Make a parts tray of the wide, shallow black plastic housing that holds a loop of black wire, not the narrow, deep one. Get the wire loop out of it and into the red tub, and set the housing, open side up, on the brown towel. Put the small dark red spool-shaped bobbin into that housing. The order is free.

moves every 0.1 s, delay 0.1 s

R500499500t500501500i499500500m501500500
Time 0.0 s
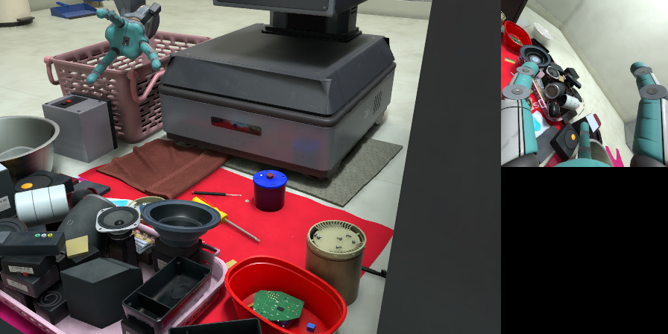C528 R430562489503507400405470495142t500418647i571541647m429541647e414480551

R501499499501500500500t500512500i490494500m510494500
R502500497503501499500
R503501493508502497500t500511499i491495499m509495499
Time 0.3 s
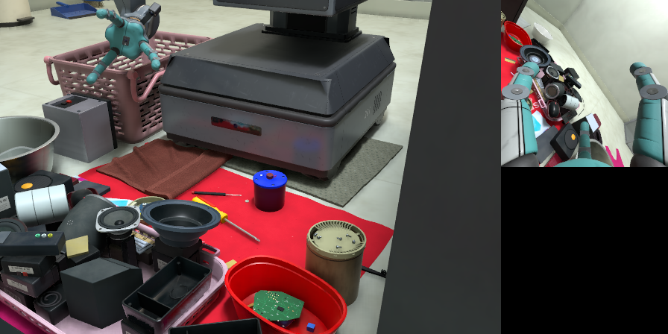C528 R430562489503508400405470494134t500425647i565538647m435537647e414479551

R504501489513504496500t500507499i491495499m509495499
R506501484519504496500t500506500i490495500m510495500
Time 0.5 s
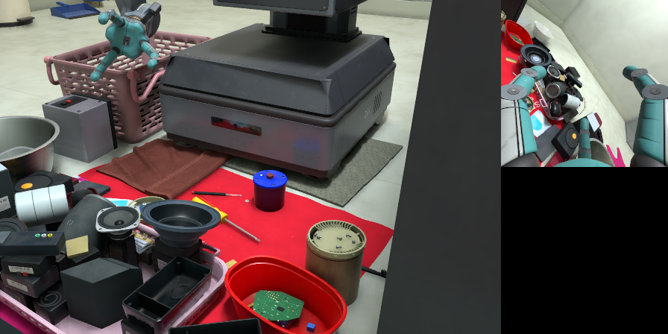C528 R430562487502513401404472494121t500431647i560534647m440534647e415476548

R509502479524503497500t500505500i490494500m510494500
R511503474530501500500t500505500i489494500m511494500
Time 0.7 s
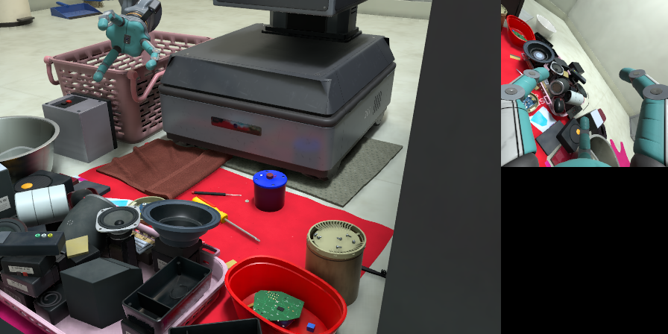C528 R431563485500524403403475494109t500435647i553531647m447531647e416469542

R513504470534499503500t500507500i490494500m510494500
R514504468536497507500t500508500i490494500m510494500
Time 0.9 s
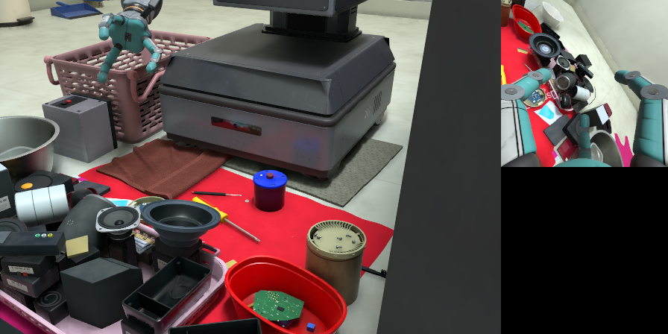C528 R433564480499541409404476490098t500438646i547527647m453527647e420459532

R515504467535496509500t500509500i490494500m510494500
R515505466533496510500t500509500i490494500m510494500
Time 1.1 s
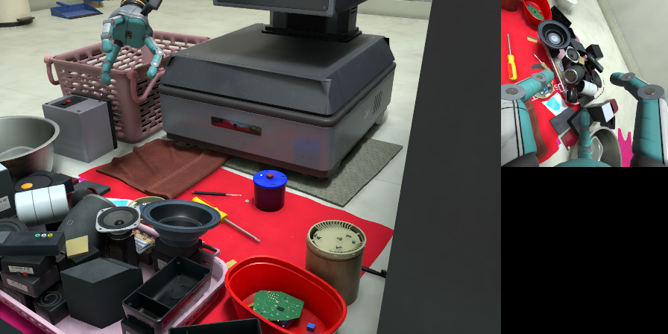C528 R435565476499555416405475485088t500442647i543525647m457525647e423453525

R515505466531496509500t500509500i490494500m510494500
R515506466529497508500t500510500i490494500m510494500
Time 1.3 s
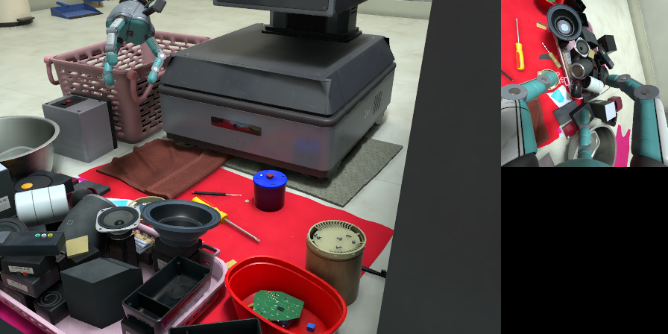C528 R438567470496573432407472475073t500449647i536521647m464521647e437441506

R514505466528498508500t500512500i496497500m504497500
R515506464525499507500t500512500i496497500m504497500
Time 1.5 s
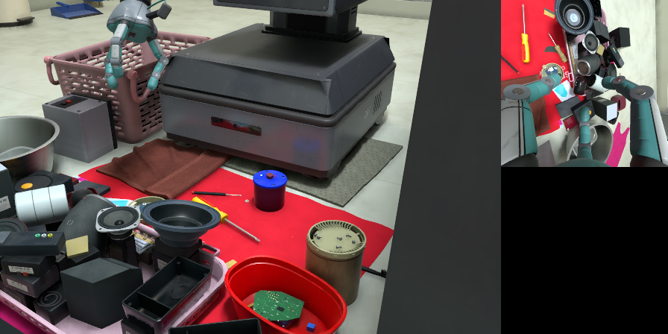C528 R441568464493583445410472468060t500455647i530517647m470517647e448437497

R516507463521501505500t500512500i497498500m503498500
R518508460516501504500t500503500i494497499m506497499
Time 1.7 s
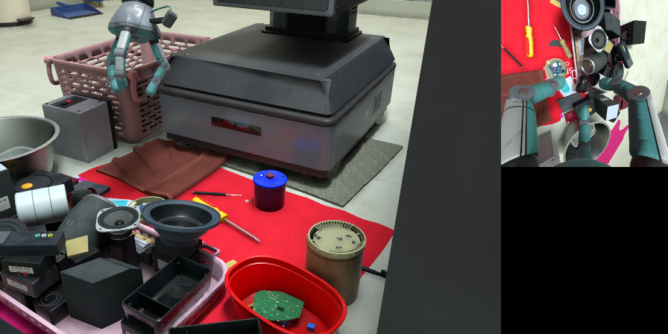C528 R443570458489590458411472464052t500463647i529516647m471516647e457435489

R519510457512501503500t500510497i482490494m518490494
R521511454508500503500t500505499i495497498m505497498
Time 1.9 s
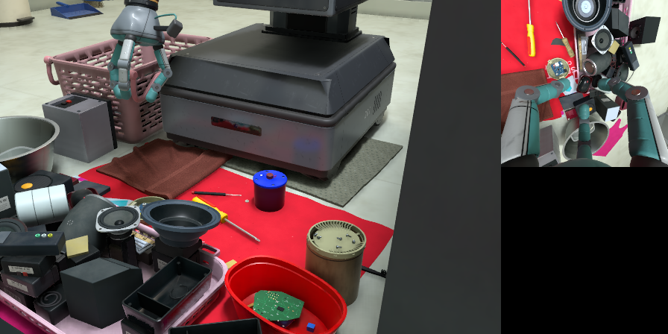C528 R446571452487593466411473462045t500467647i525514646m475514646e464436483

R522512451505500503500t500512497i489494496m511494496
R523513448502498504500t500498502i509505503m491505503
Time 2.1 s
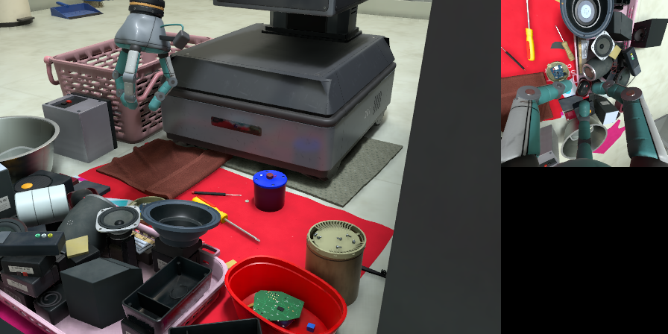C528 R450574444485594471412474461029t500472645i518510644m482510644e470439477

R524514445499497504500
R524514444497496504500
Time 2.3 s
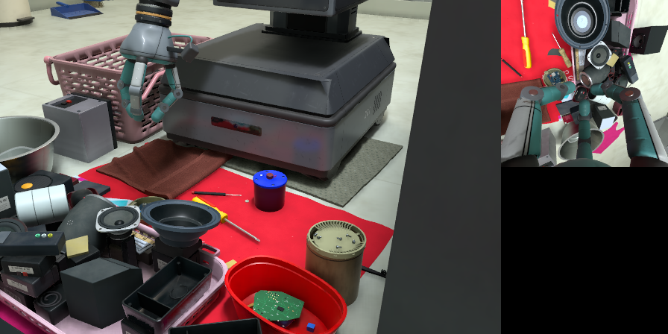C528 R454576435483594472413472459031t500474645i519511644m481511644e476443472

R524514443496497504500
R524514443495498504500
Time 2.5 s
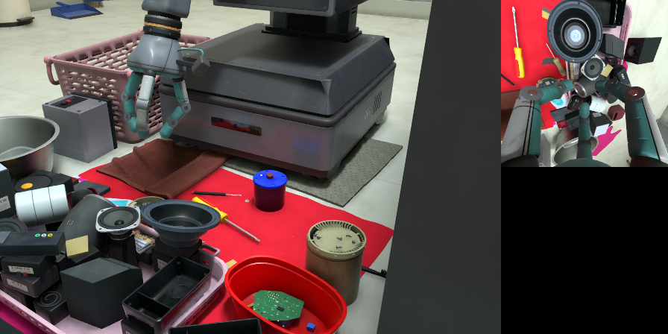C528 R459579425482594470415470458042t500470647i525514646m475514646e481447468

R525514443494498503500
R525513443494499502500
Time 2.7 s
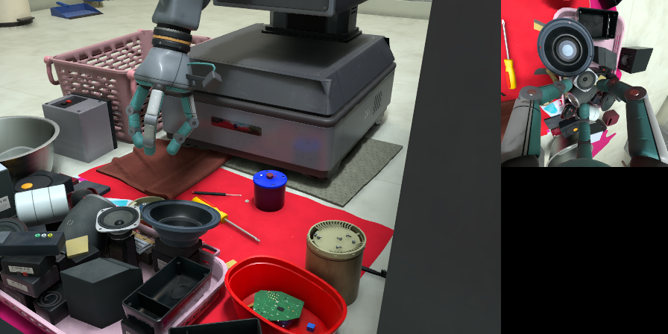C528 R464581416480592467416467458043t500470647i526515646m474515646e486452464

R524513443493499501500
R523515444493500501500
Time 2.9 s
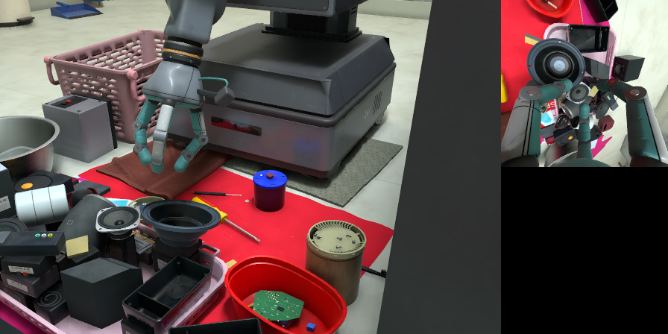C528 R468584406479591464416464458043t500470647i526515646m474515646e490458462

R521517446493500501500
R519522451493500501500
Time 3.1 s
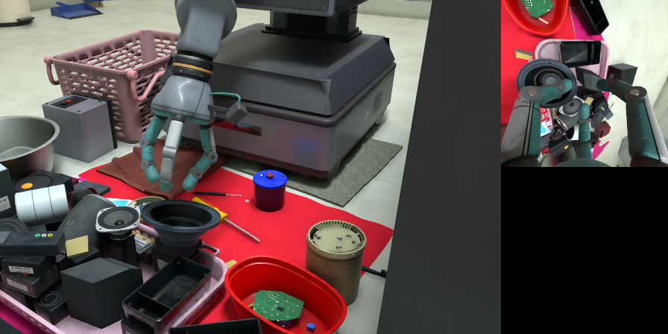C528 R472587396479589460417462460043t500470647i526515646m474515646e494464459

R515526457494501502500
R510530465495501503500
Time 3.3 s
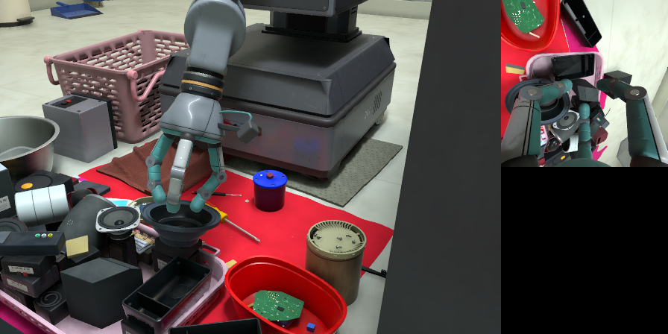C528 R476591388479588457417460461043t500470647i526515646m474515646e497472457

R505532473496501504500
R502531481497500504500
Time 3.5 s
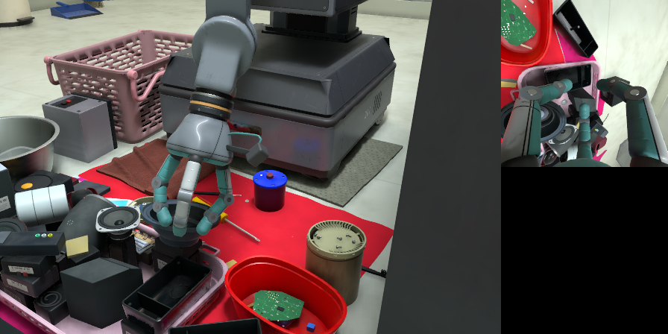C528 R478596382477586455417458463043t500470647i526515646m474515646e499480456

R499529488499500504500
R498523492499500503500
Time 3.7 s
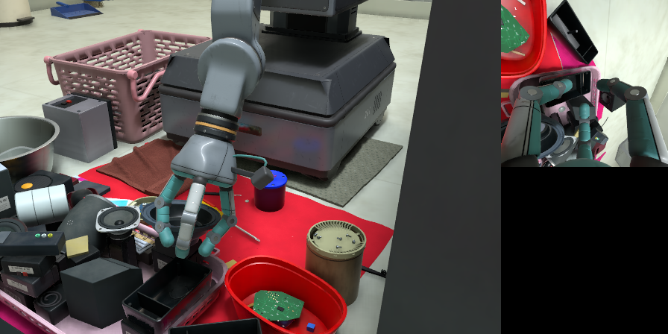C528 R478602379475585453418455463043t500470647i526515646m474515646e500488456

R498517495500500503500
R498509497
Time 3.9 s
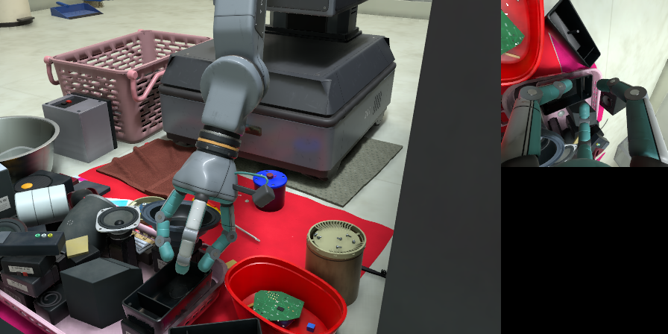C528 R478605378473584453419454464043t500470647i526515646m474515646e501491456

hold
hold
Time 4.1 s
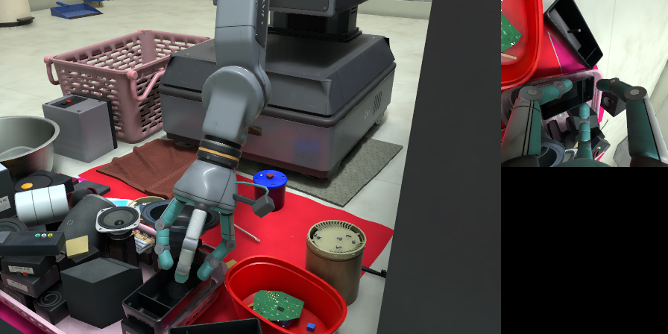C528 R478608378472584453420453463043t500470647i526515646m474515646e501494457

hold
R500499501
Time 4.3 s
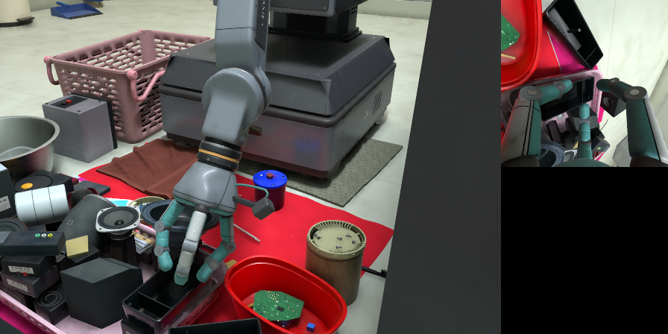C528 R478608377472584453420453463043t500470647i526515646m474515646e501495457

Rt500502500i499500500m501500500
R500502499t500506500i496498500m504498500
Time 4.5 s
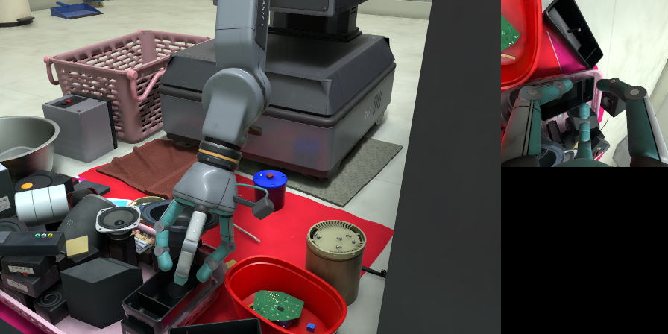C528 R478608378472584453420453463043t500470647i526515646m474515646e501495457

R499507497499501500500
R498516495t500506500i496498500m504498500
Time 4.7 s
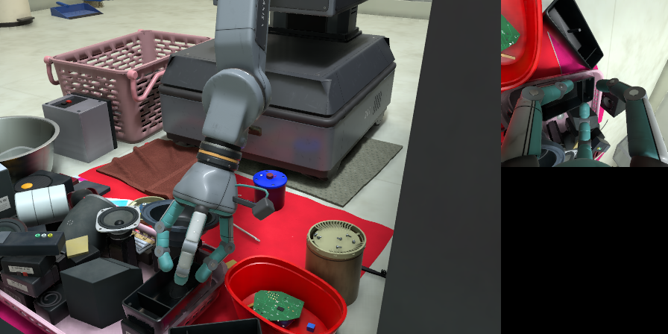C528 R478609377472584453420453464037t500475647i523513646m477513646e501496457

R497524493t500505500i496498500m504498500
R497529494499500499500i496498500m504498500
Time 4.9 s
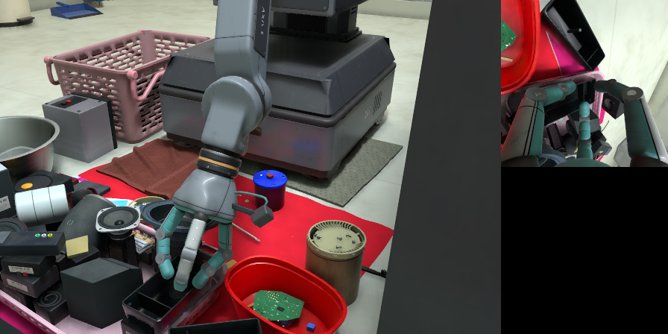C528 R477612376471584453419453465032t500478647i521512646m479512646e501501458

R498528495t500501500i499500500m501500500
R499522497t500505498i494497498m506497498
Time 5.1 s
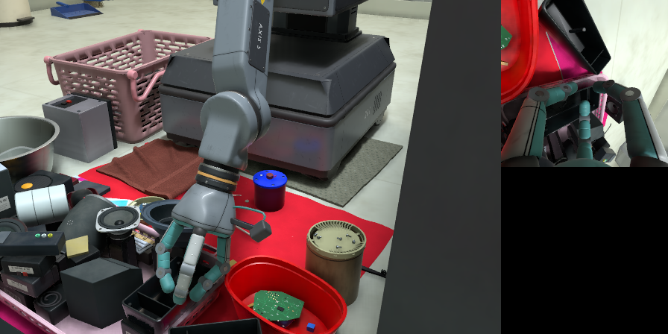C528 R477618375472584453419453465028t500479647i519512646m481511646e501509460

R500515498499500500500t500501500i500499500m500499500
R500508499t500504498i496497498m504497498
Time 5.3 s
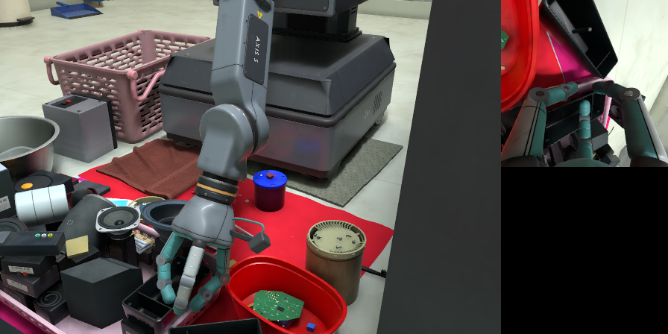C528 R477621375472584453419453465023t500482646i517510646m483510646e501514461

Rt500498501i501500501m499500501
hold
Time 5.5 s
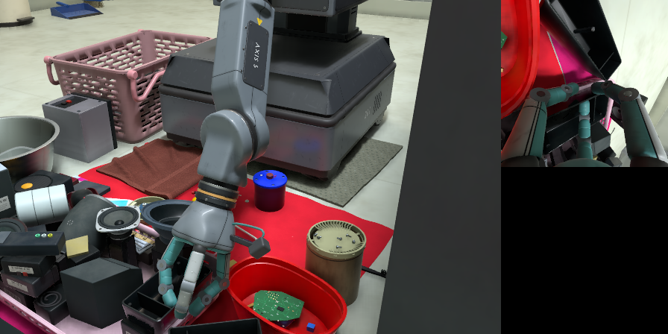C528 R477622375472583452419453465021t500482646i517509645m483509645e501516462

hold
hold
hold
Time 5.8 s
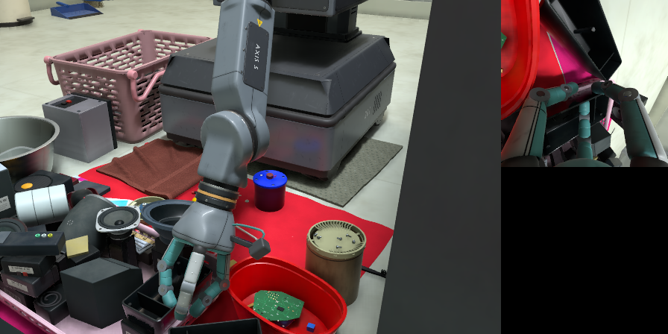C528 R477622375472583452419453465025t500480647i518510646m482510646e501516462

hold
hold
R499498500
hold
hold
R500498500
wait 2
Rt500505500i496498500m504498500
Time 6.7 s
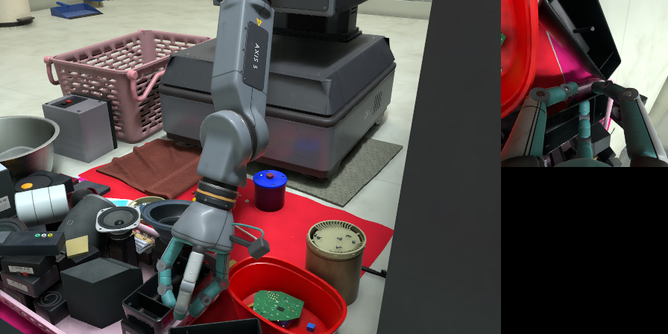C528 R477622375472583452419453465025t500480647i518510646m482510646e501516462

hold
Rt500506500i496498500m504498500
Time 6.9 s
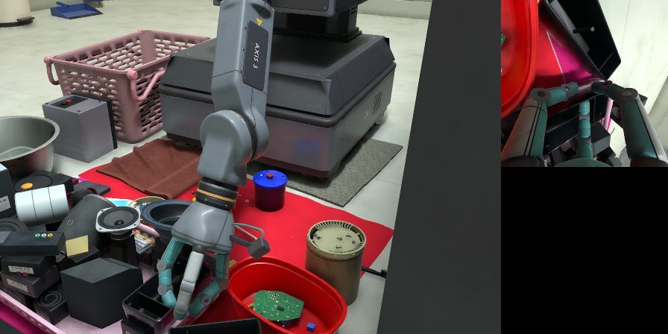C528 R477622375472583452419453465019t500483647i516509647m484509647e501516462

Rt500506500i496498500m504498500
Rt500505500i496498500m504498500
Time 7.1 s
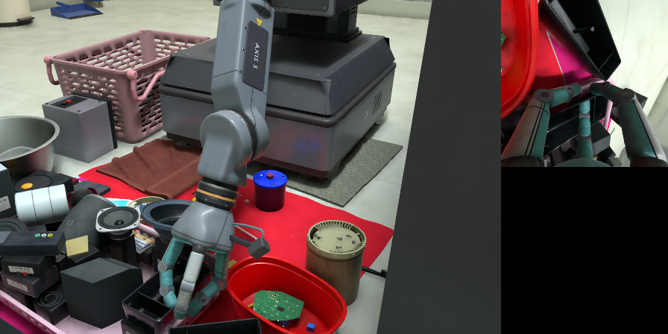C528 R477622375472583452419453465014t500486647i514508647m486508647e501516462

Rt500506500i496497500m504498500
Rt500506500i496497500m504497500
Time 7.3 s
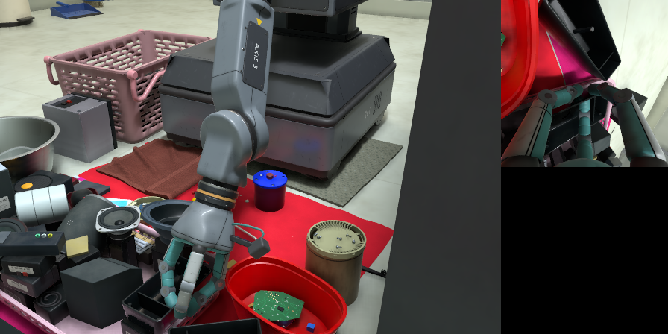C528 R477622375472583452419453465009t500490647i512507647m488507647e501516462

Rt500506500i495497500m505497500
Rt500501500i495498500m501500500
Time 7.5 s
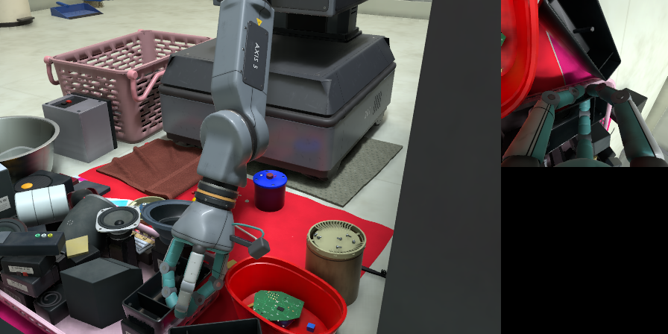C528 R477622375472583452419453465004t500493648i510505647m489506647e501516462

Rt500500499i495497500
Rt500504498i497499498m504497498
Rt500513494i488494492m515491492
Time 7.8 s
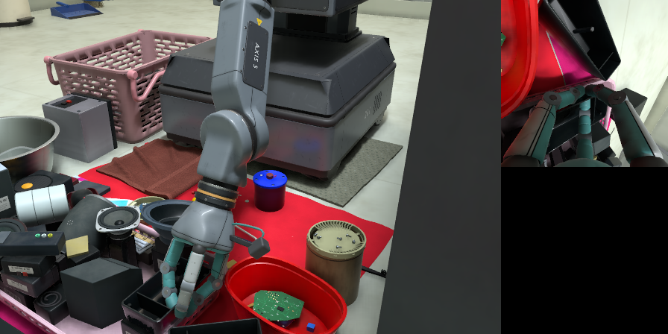C528 R477622375472583452419453465003t500492647i508504648m489507647e501516462

Rt500520489i479489484m523486484
Rt500523486i474485479m527483479
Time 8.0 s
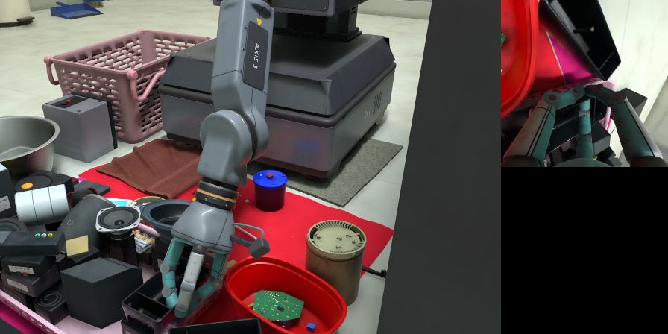C528 R477622375472583452419453465000t500494647i507504646m491506647e501516462

R500498500
R500495500t500521486i476486480
